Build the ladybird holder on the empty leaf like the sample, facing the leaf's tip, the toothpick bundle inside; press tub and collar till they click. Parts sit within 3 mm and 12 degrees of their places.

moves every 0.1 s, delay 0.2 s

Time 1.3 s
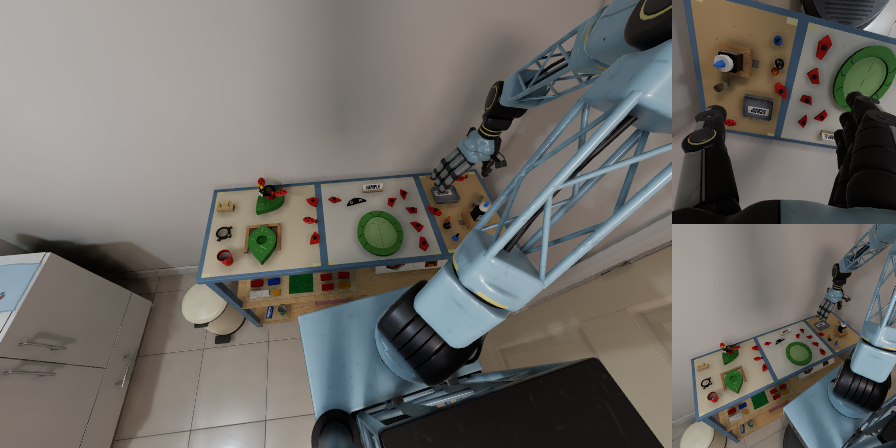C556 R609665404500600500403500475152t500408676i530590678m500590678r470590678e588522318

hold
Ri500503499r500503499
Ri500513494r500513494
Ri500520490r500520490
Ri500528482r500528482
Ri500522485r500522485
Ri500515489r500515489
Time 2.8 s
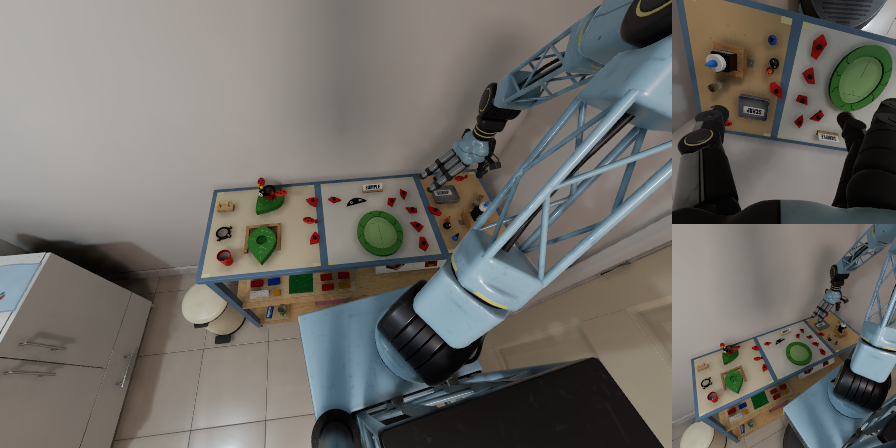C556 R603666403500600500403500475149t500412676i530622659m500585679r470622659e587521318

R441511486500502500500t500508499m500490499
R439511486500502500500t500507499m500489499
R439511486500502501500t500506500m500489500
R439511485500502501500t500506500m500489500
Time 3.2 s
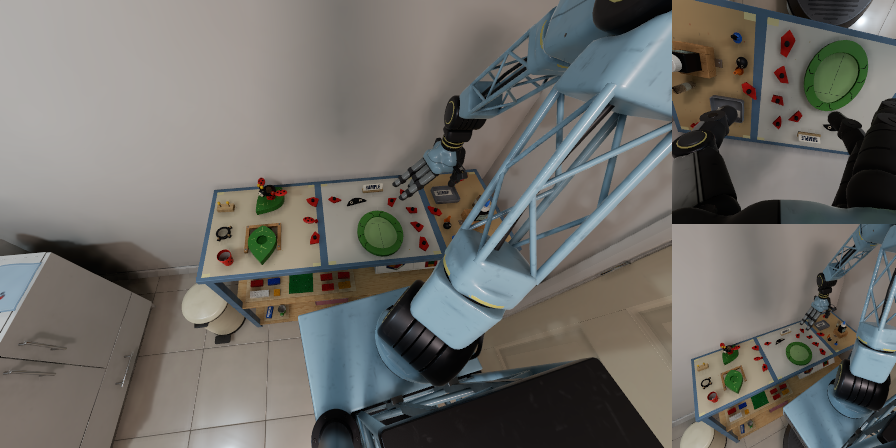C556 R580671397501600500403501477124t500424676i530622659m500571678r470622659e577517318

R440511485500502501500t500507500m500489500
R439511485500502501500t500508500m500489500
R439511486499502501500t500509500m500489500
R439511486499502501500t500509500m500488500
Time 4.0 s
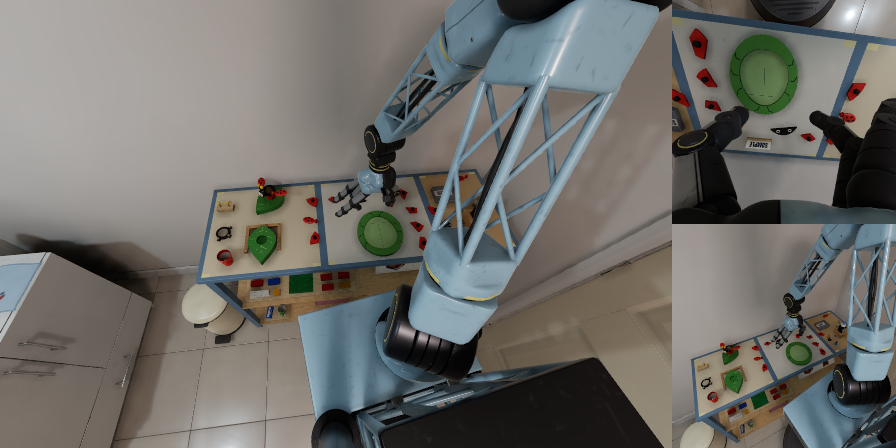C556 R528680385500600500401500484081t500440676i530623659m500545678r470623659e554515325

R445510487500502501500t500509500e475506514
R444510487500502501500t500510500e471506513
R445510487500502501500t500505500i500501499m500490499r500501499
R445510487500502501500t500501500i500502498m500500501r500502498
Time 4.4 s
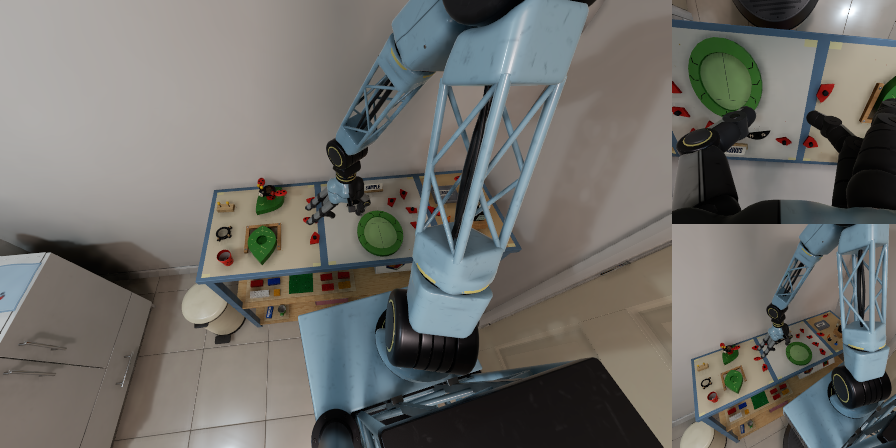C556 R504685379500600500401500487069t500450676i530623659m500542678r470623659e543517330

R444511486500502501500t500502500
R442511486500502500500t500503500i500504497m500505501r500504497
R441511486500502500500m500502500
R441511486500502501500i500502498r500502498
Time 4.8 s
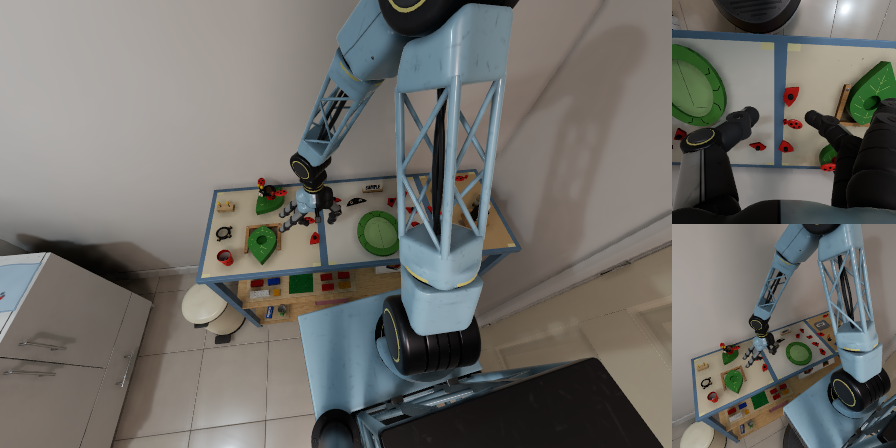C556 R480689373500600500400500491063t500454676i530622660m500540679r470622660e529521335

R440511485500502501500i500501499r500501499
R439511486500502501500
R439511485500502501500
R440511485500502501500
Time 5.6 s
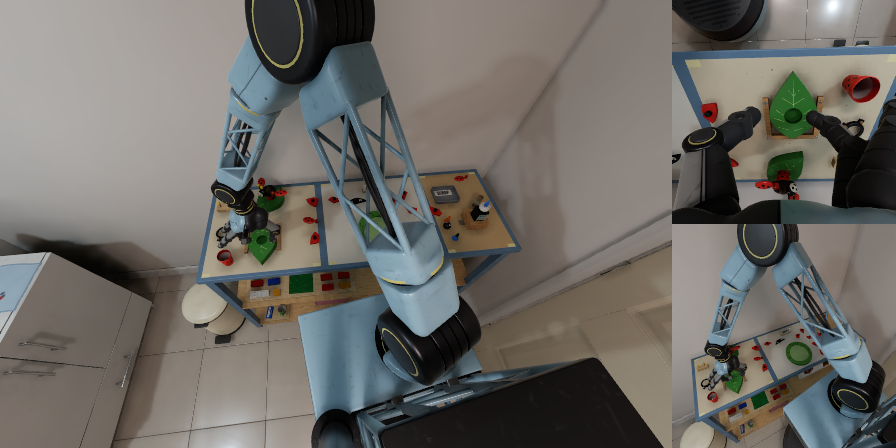C556 R429699361501600500400501497062t500456676i530625657m500541678r470625657e493534339

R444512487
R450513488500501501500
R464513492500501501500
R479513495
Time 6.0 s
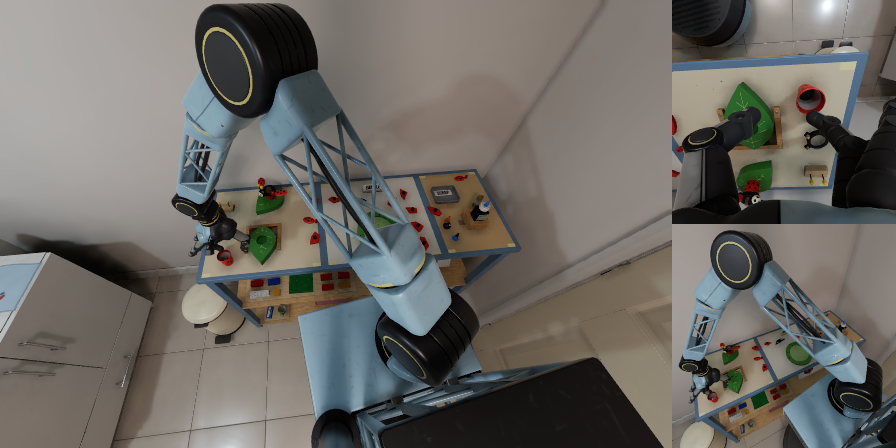C556 R404705355501600500400501500062t500456676i530625657m500541678r470625657e476544338

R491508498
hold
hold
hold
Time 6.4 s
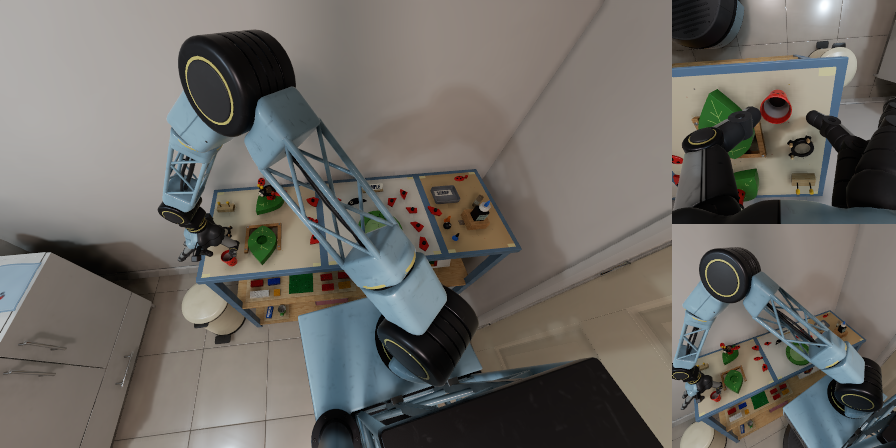C556 R396709353500600500400500501062t500456676i530625657m500541678r470625657e468551337

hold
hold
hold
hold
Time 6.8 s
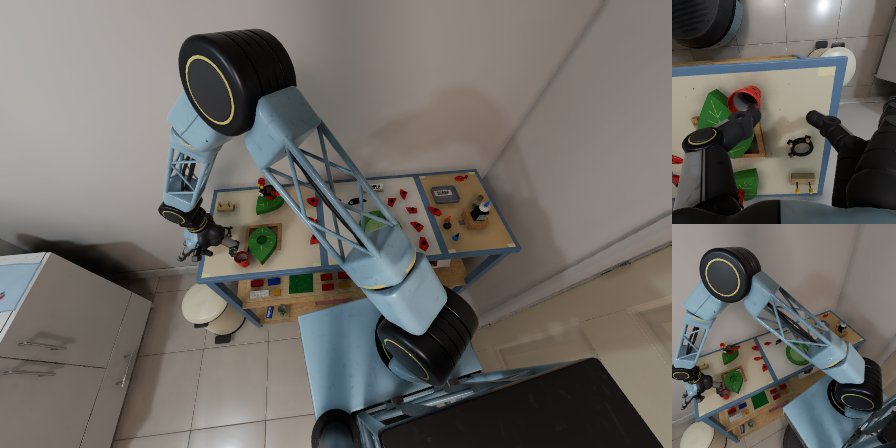C556 R396709353500600500400500501062t500456676i530625657m500541678r470625657e468550337

hold
R505490500500502500500
R510482500500506500500
R517485499501516500500
R522497499500526500500
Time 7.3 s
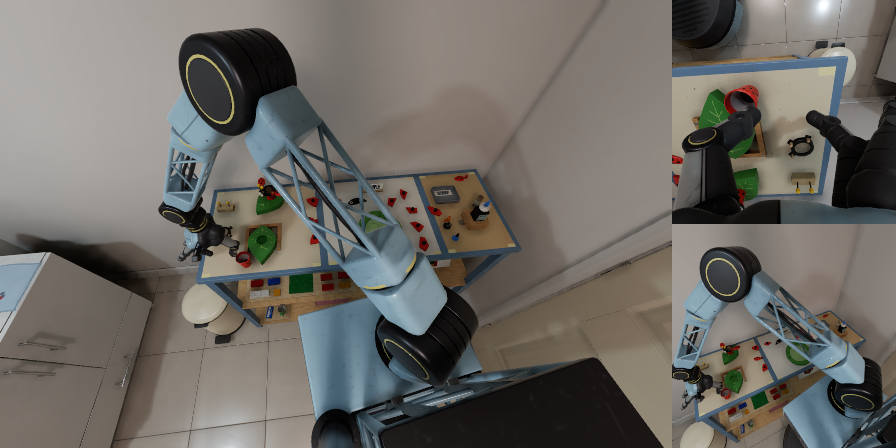C556 R397708353500600500400500502062t500456676i530625657m500541678r470625657e469549337

R524505499500531500500
R525507500500530500500
R524509499500519499500
R520509499500508499500
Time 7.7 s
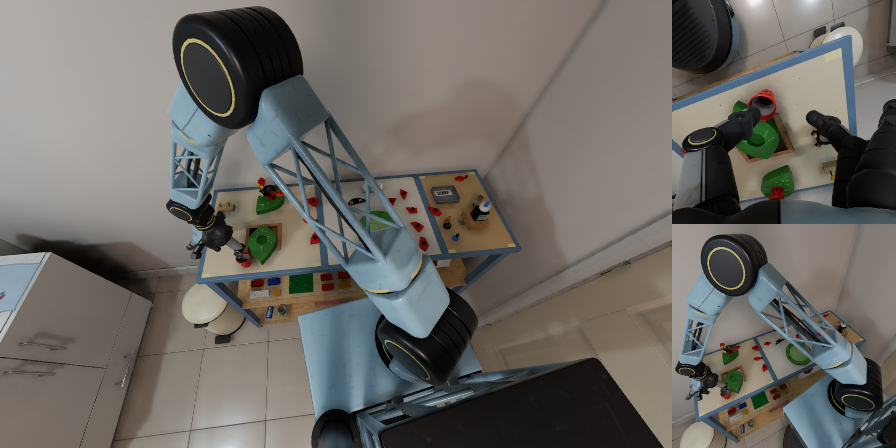C556 R405705353500600500406500534062t500456676i530625657m500541678r470625657e472543332

R511506500
R504502500
hold
R500500501500500500500
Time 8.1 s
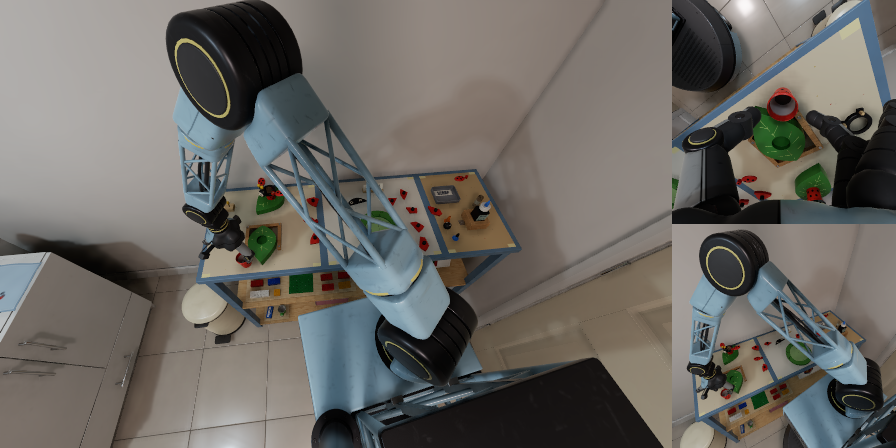C556 R413708352500600500414500551062t500456676i530625657m500541678r470625657e472542330

hold
hold
hold
hold
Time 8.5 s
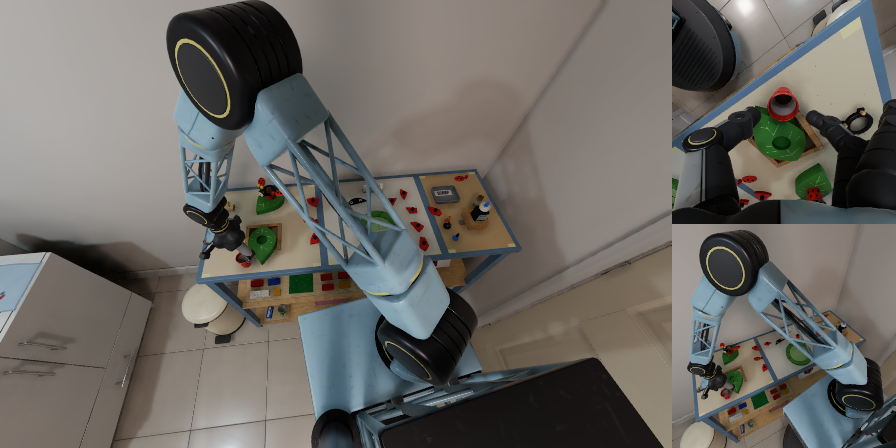C556 R413708353500600500414500551062t500456676i530625657m500541678r470625657e471542330

R501507499
R501516499
R500522500
R500522500
R501518500
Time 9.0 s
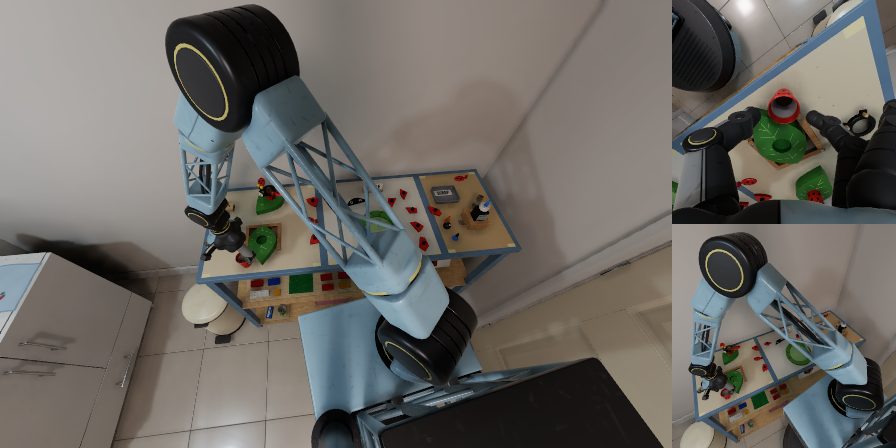C556 R413712352500600500414500551062t500456676i530625657m500541678r470625657e470544331

R501514499
R500507500
hold
hold
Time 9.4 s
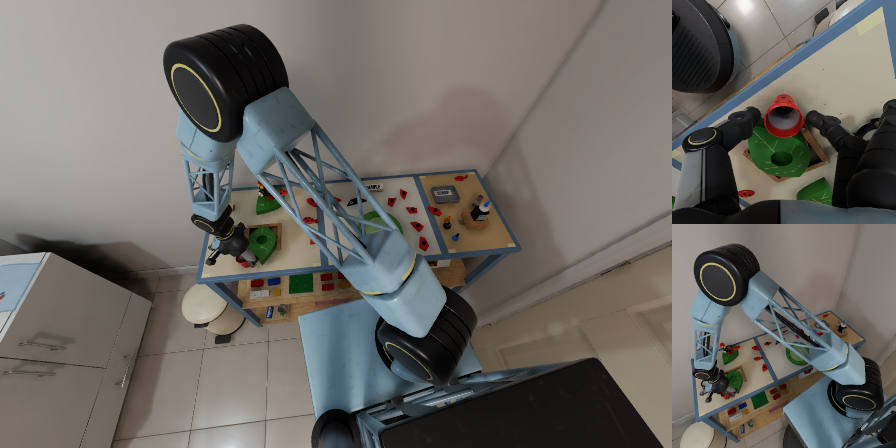C556 R413720353500600500414500551062t500456676i530625657m500541678r470625657e466549333

hold
Rt500502500m500498500
Rt500506500m500494500
Rt500509500m500491500
Rt500511500m500489500
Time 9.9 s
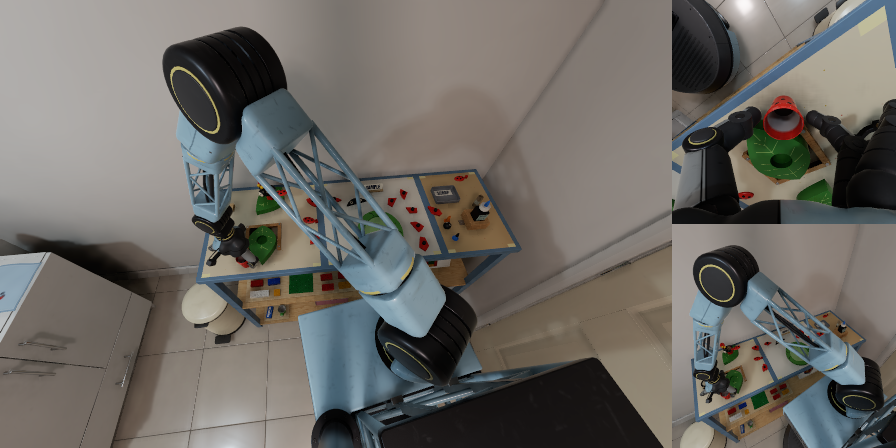C556 R413720353500600500414500551061t500457676i530625657m500541678r470625657e465549333

Rt500512500m500489500
Rt500504499i500499501m500494499r500499501
Rt500507498i500494505m500489497r500494505
Rt500510497i500493506m500482494r500493506
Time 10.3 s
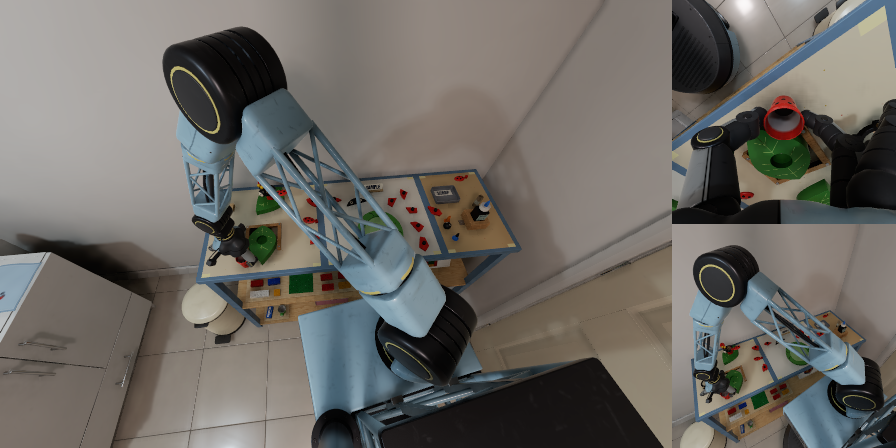C556 R413720353500600500414500551041t500467676i530625657m500531679r470625657e465549333

Rt500511497i500493506m500482494r500493506
Rt500512496i500492506m500481494r500492506
Ri500492506m500482495r500492506
Rt500512497i500492506r500492506
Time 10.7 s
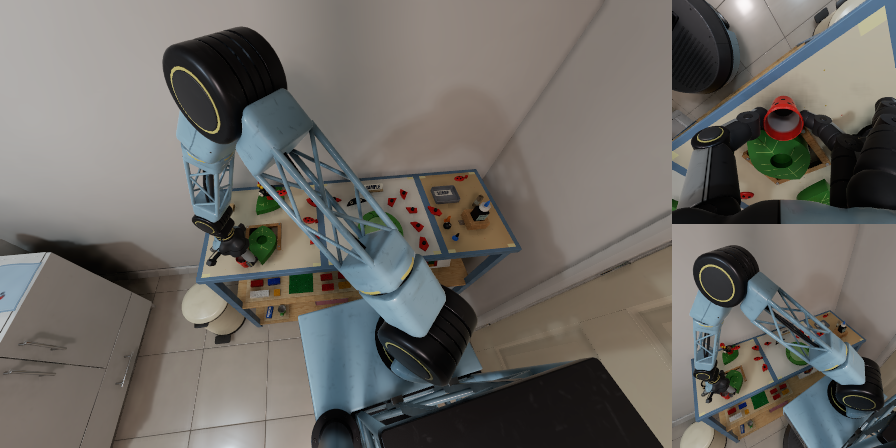C556 R413720353500600500414500551038t500468676i530618663m500528678r470618663e465549333

Ri500492505r500492505
R500498500i500492505r500492505
R500489500
R501479501500498501500i500493504r500493504
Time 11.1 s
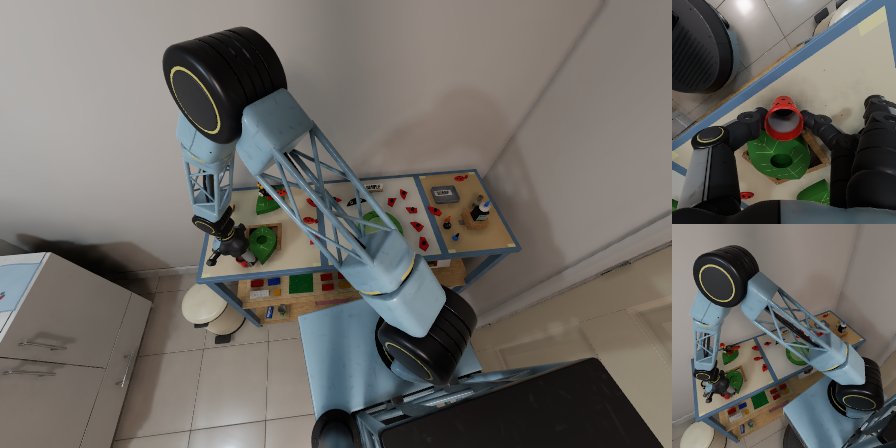C556 R413720353500600500414500551037t500468675i530609669m500529678r470609669e465549333

R506470508500490501500
R511468517499481500500
R518478529499475500500i500497501r500497501
R522491536499474500500
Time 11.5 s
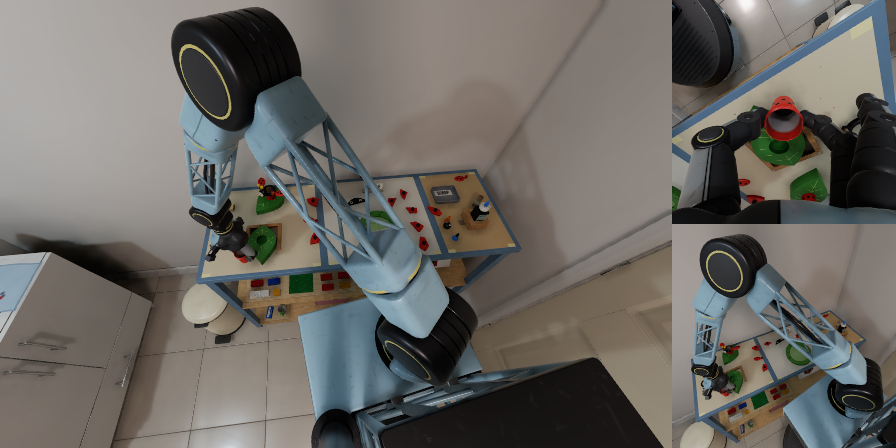C556 R415711355499600501409499542037t500469675i530601674m500529678r470601674e471544333

R523500537499476500500i500497501r500497501
R521504534499480500500i500496501r500496501
R515509523499489500500
R508511513
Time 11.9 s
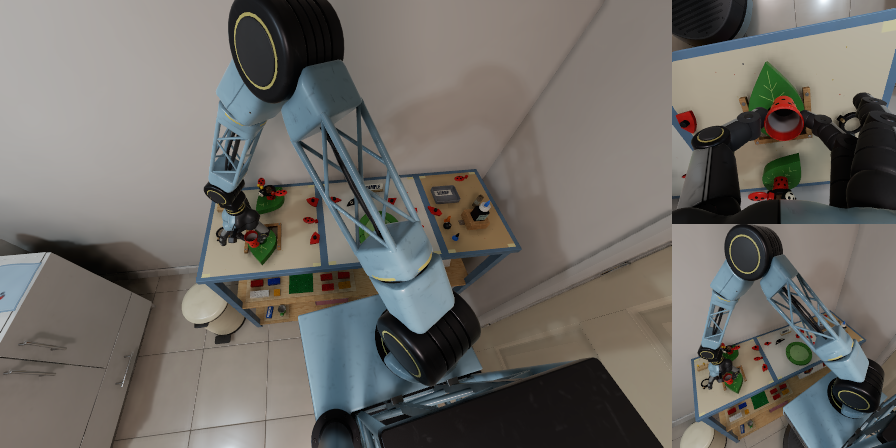C556 R423707369499600499400499507037t500469675i530597675m500529678r470597675e484543344

R503508505
hold
hold
hold
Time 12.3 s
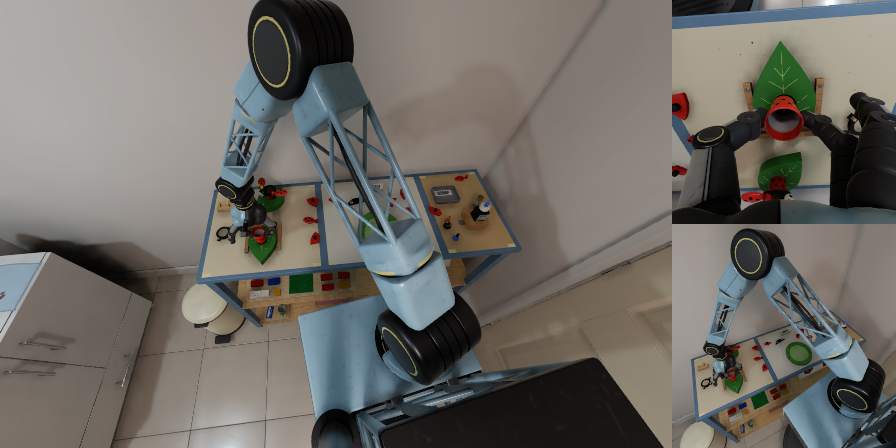C556 R427710374500600498400500501037t500469675i530594676m500529678r470594676e488546350

hold
hold
hold
R500500501
R499501502500499501500
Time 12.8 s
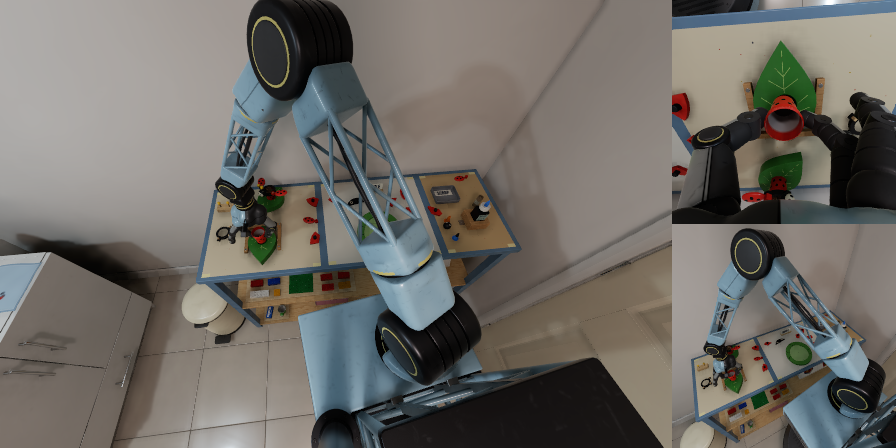C556 R427710374499600498400500501037t500469675i530594676m500529678r470594676e488546350

R499503503
R499504503501500501500
R499504502
R500504500
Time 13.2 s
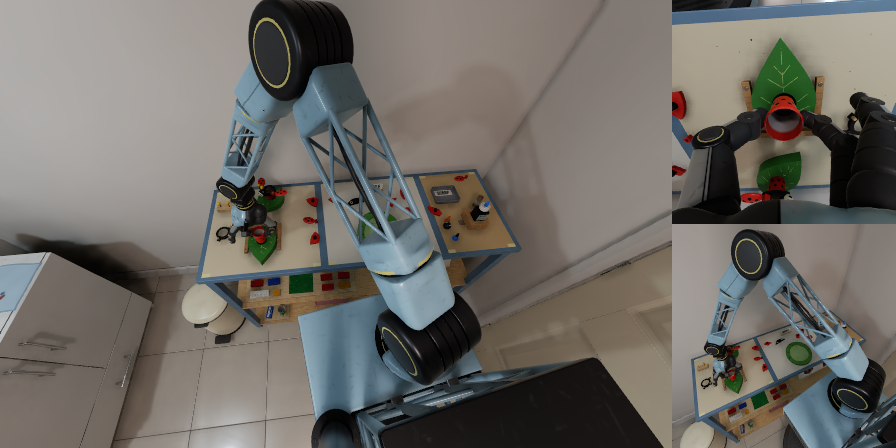C556 R426711375499600498400499500037t500469675i530594676m500529678r470594676e488547351

R500505500
R500505500
R500505500
R500505499
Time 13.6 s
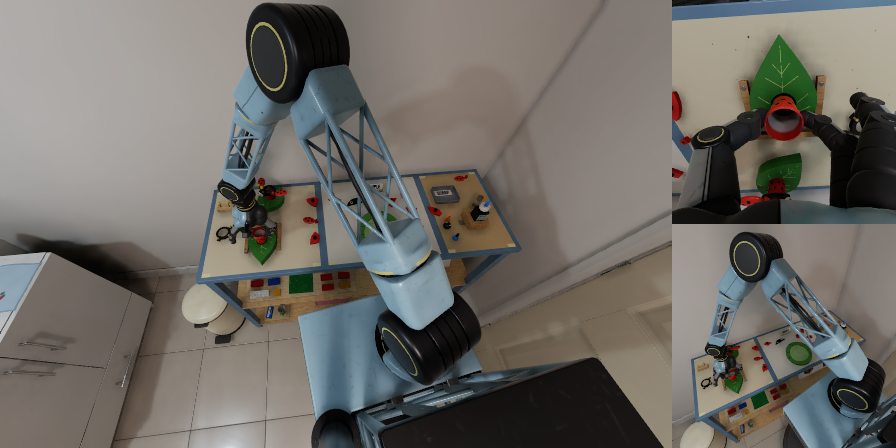C556 R426713375498600499400498500037t500469675i530594676m500529678r470594676e487548351

R500505500
R500504500
R501503500
hold
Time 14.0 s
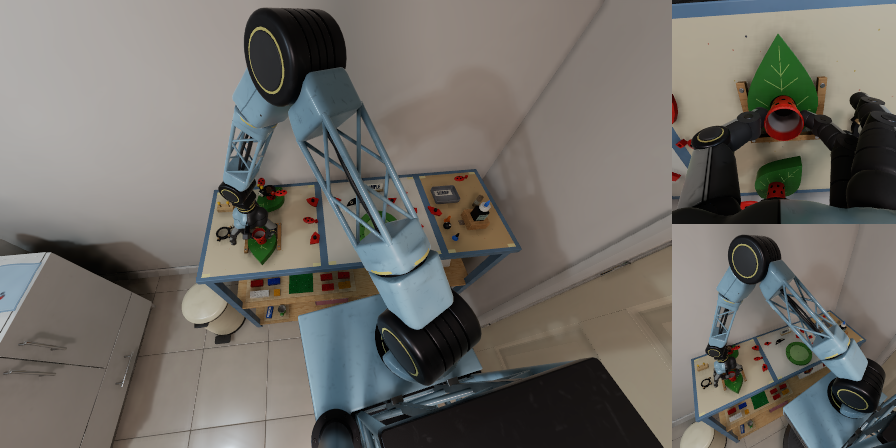C556 R426715375498600499400498500037t500469675i530594676m500529678r470594676e486549352

hold
R500500500
hold
Rt500506499m500491498
Rt500501500m500499500
Rt500499500m500501500
hold
Rt500499500m500500499
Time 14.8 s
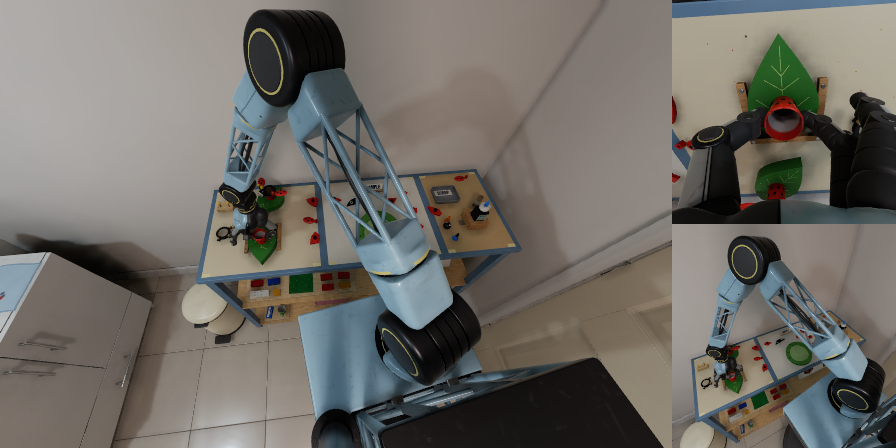C556 R426716375498600499400498500039t500468676i530594676m500530678r470594676e485550352

Rt500499500i500502499m500501500r500502499
Rt500495500i500504498m500505500r500504498
Rt500492500i500514493m500508500r500517491
Rt500492500i500522488r500520489
Rt500496500i500520488m500503500r500517490
Rt500499500i500515489r500515490
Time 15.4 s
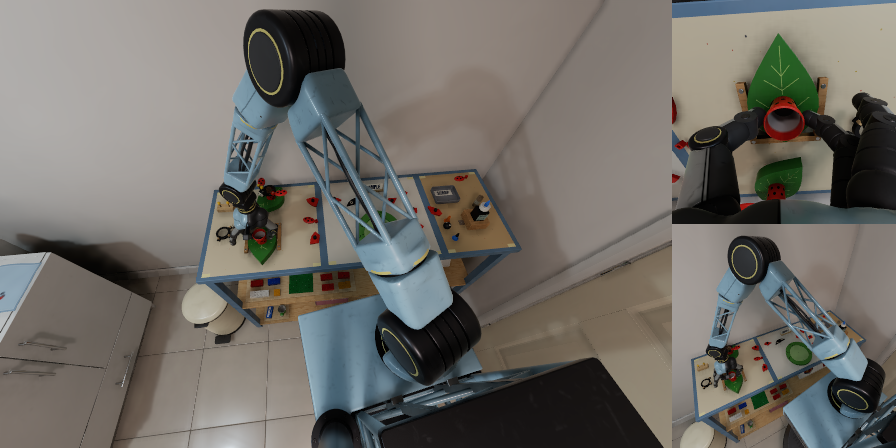C556 R426716375498600499400498500049t500463676i530599674m500535678r470599673e485550352

Ri500509492r500510492
R500494500i500506495r500508494
R500483500i500504497e510491498
R500476500
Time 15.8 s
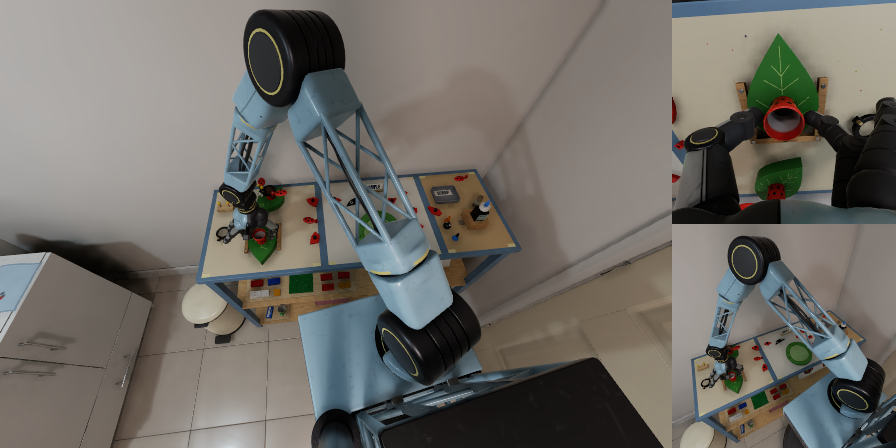C556 R426716375498600499400498500056t500459676i530620660m500538678r470621661e485550352

R500477500500500499500
R499484500
R499492500500500499500
R500498500
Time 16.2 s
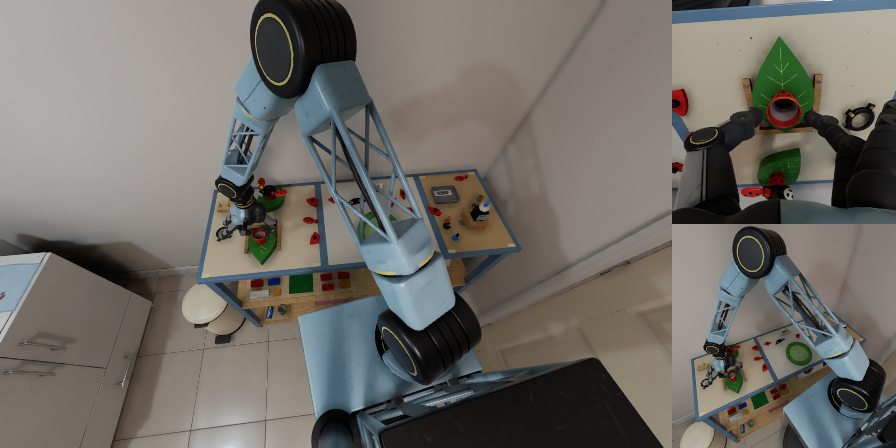C556 R426708375499600499400499500055t500459676i530625657m500538678r470624657e489545350

hold
hold
Rt500503500m500496500
Rt500505500m500495500
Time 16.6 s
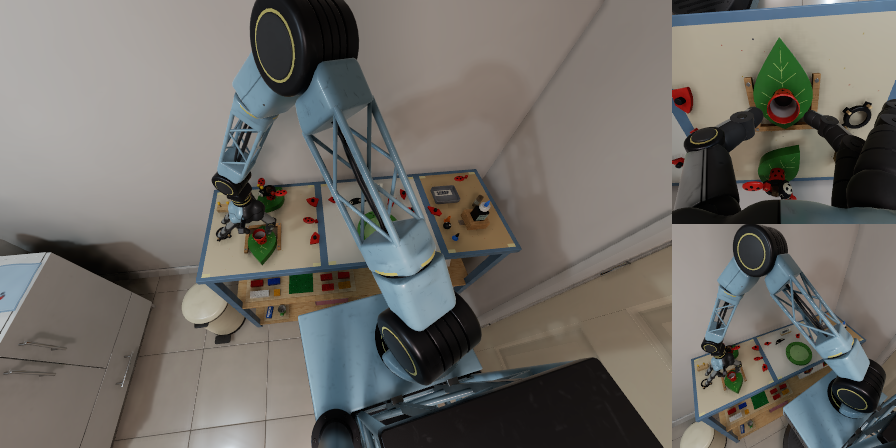C556 R426706375500600499400500500055t500459676i530625657m500538678r470624657e490544349

Rm500495500
Rt500505500m500495500
Rt500505500m500495500
Rt500505500m500495500
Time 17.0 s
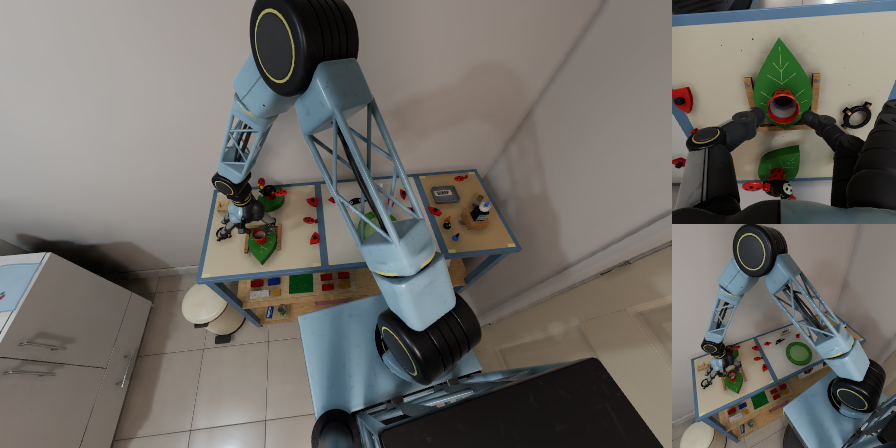C556 R426706375500600499400500500048t500462676i530625657m500534678r470624657e490544349

Rt500505500m500495500
Rt500505500m500495500
Rt500505500m500495500
Rt500505500m500495500
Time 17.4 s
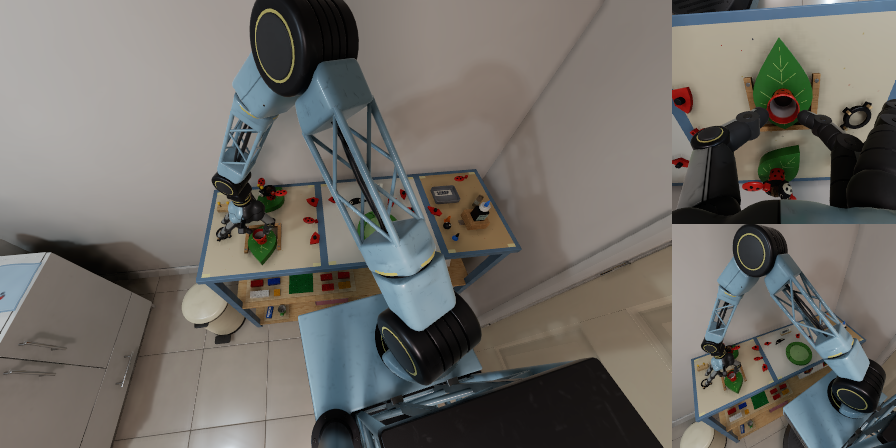C556 R426706375500600499400500500037t500468676i530625657m500528678r470624657e490544349

Rt500505500m500495500
Rt500505500m500495500
Rt500505500m500495500
Rt500505500m500495500
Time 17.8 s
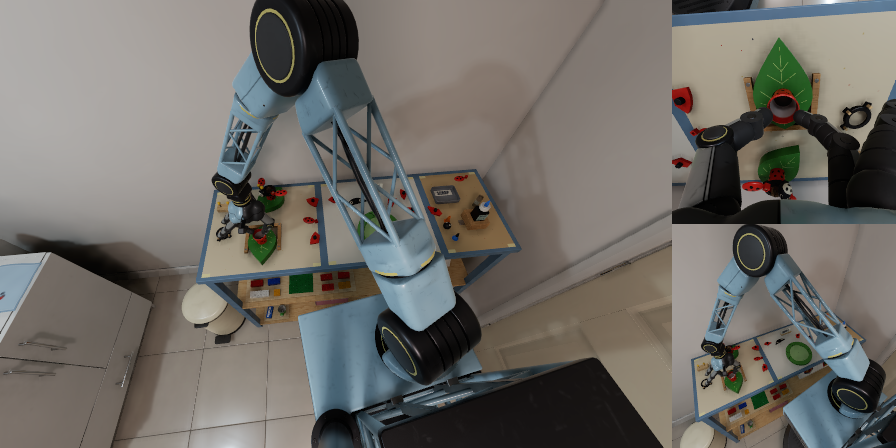C556 R426706375500600499400500500026t500473676i530625657m500522678r470624657e490544349

Rt500505500m500495500
Rt500505500m500495500
Rt500505500m500495500
Rt500505500m500495500
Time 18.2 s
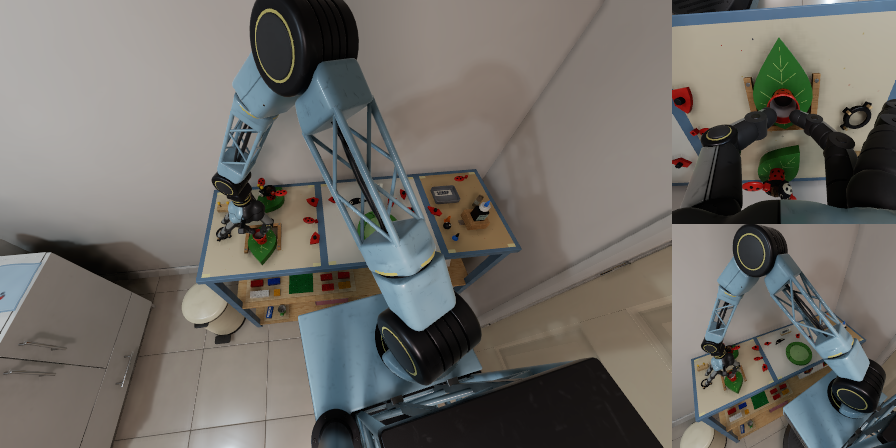C556 R426706375500600499400500500015t500479676i530625657m500517678r470624657e490544349

Rt500505500m500495500
Rt500505500m500495500
Rt500505500m500495500
Rt500505500m500497500
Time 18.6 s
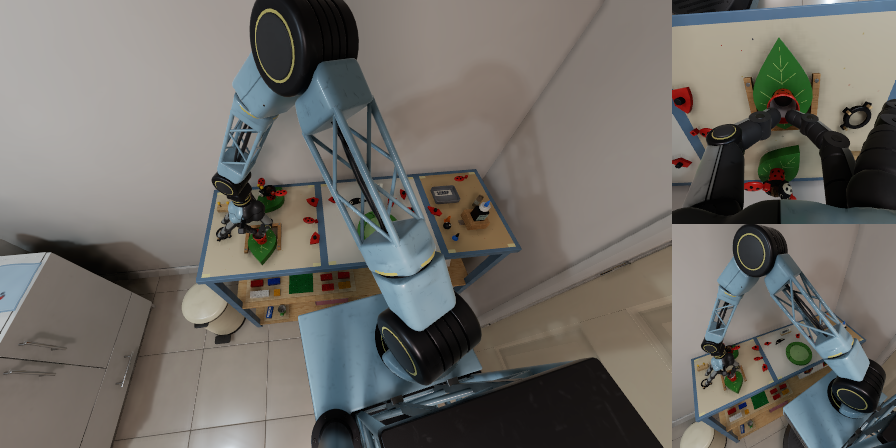C556 R426706375500600499400500500004t500484676i530625657m500511678r470624657e490544349

R500501500t500505500
Rt500503499m500494498r500499501
R501501499t500503498i500497503m500493497r500496503
Ri500495504r500495504
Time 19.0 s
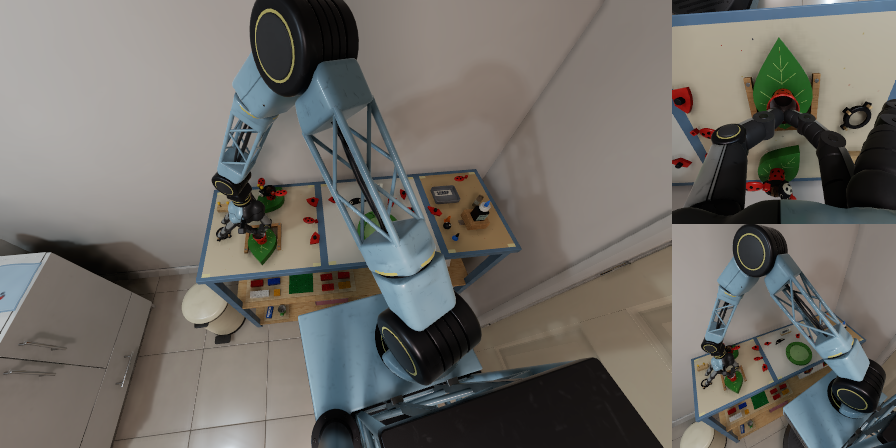C556 R426706375500600499400500500000t500488676i530625657m500509679r470624657e490544349

Ri500494505r500495504
R500501500t500503499i500495504r500492506
Ri500494504r500492506
R500501500i500495504m500495498r500493505
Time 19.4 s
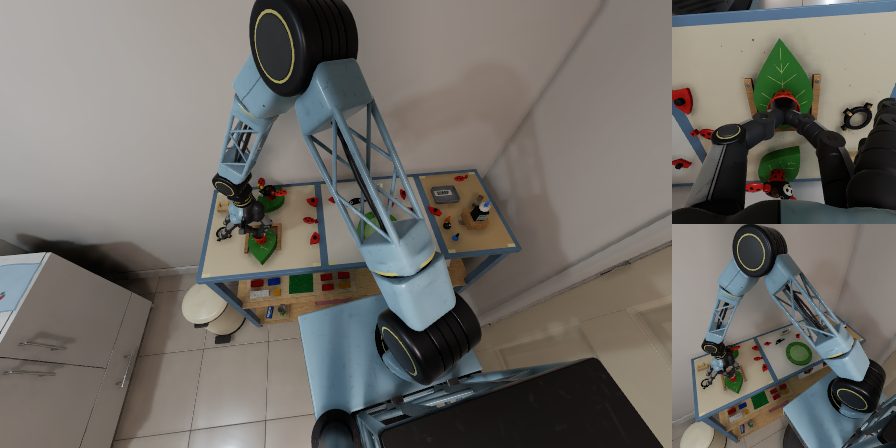C556 R426707375499600499400499500000t500488676i530620661m500507678r470620661e489544349

Rt500503499i500495504
R500501500i500496503
R500502500i500498501r500499501
R500503500m500496498r500499501
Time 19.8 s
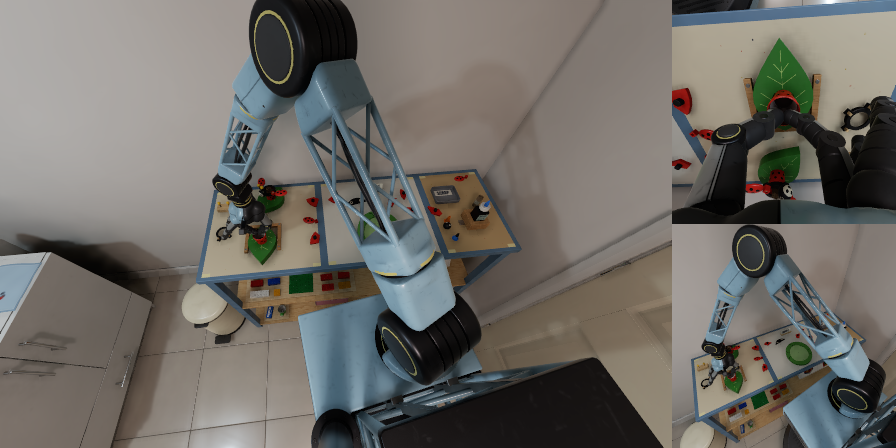C556 R426707375500600499400500500000t500488676i530614665m500507678r470612667e489544349

R500504500t500502499i500499500
R500505500
R500506500i500499501
R501507500
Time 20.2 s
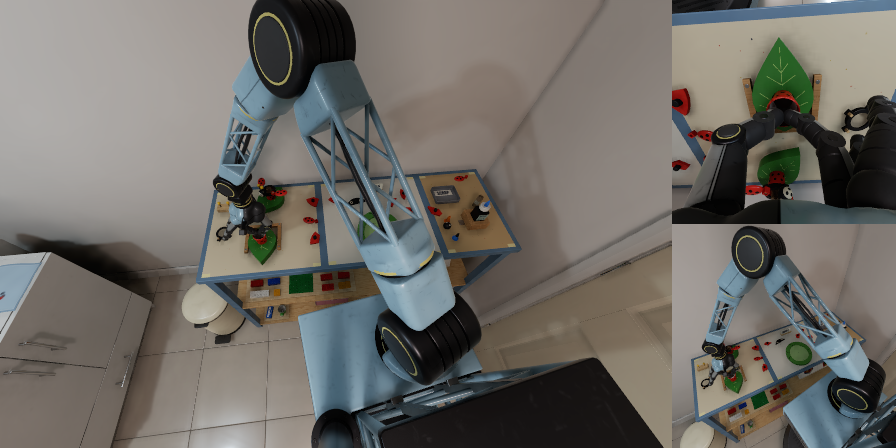C556 R426708375499600499400499500000t500488676i530612667m500508678r470611668e489545350

R501507500
R501507500
R501509499t500505498m500491496
R501511500t500510496i500497502m500485493r500497502
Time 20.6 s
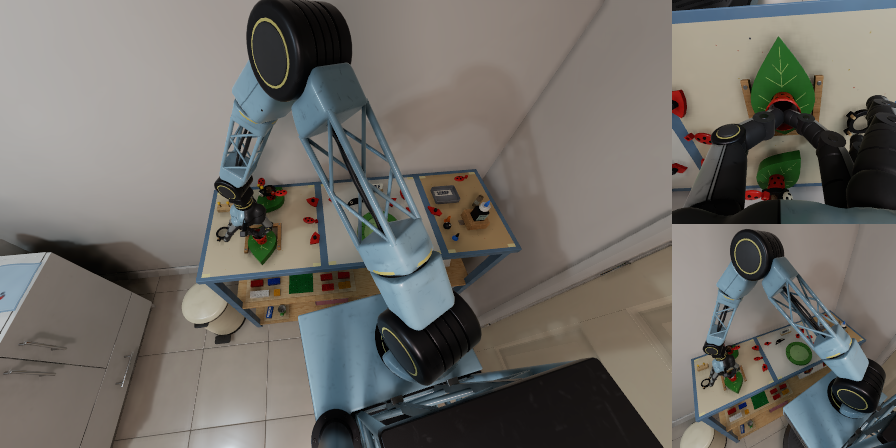C556 R426711375499600499400499500000t500488675i530611668m500507678r470611668e487547351

R501513500t500510495i500494504m500484492r500494503
R502515500i500493504m500484492r500493504
R502515500t500511496i500493504r500493504
R502515500i500495503m500484493r500492504
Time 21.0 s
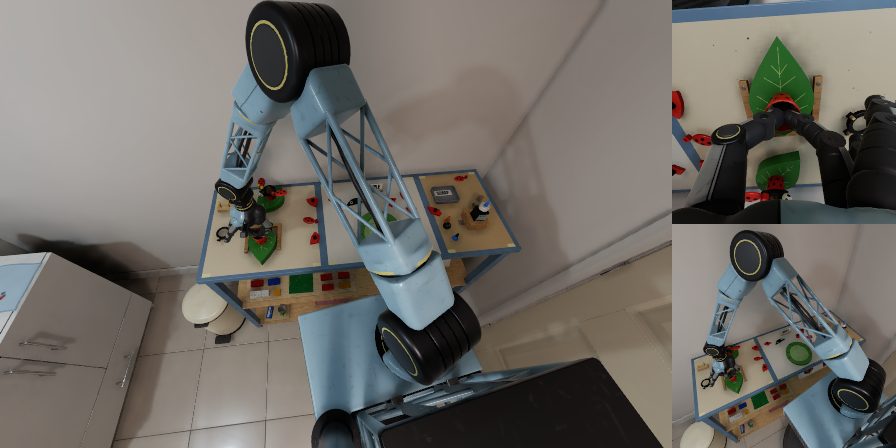C556 R425711375499600500400499500000t500489675i530609669m500506677r470608669e487547351

Ri500494503r500493504
Rr500494503
Rr500496502
R503505501t500508497i500501499m500487494r500500499
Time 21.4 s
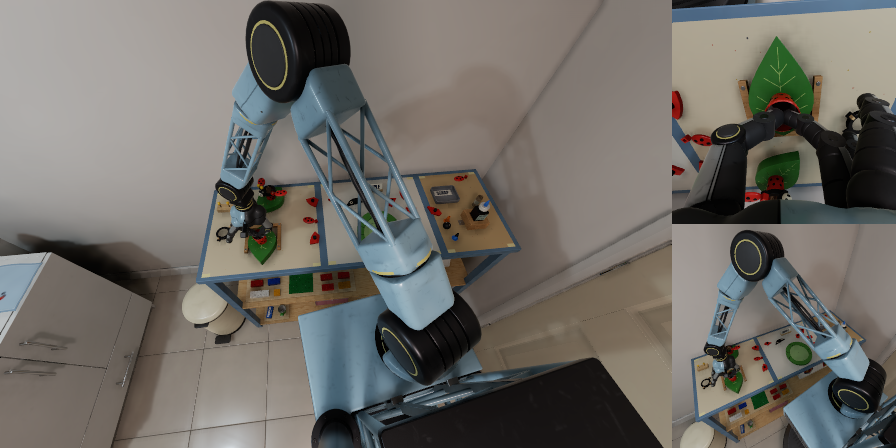C556 R425712375498600500400498500000t500489675i530601674m500506677r470599674e486547351

R506486501t500497499i500512493m500501498r500513493
R519474504t500484501i500516490m500516501r500517490
R539473508t500481501i500516490m500521501r500522486
R555483511i500515489r500517487
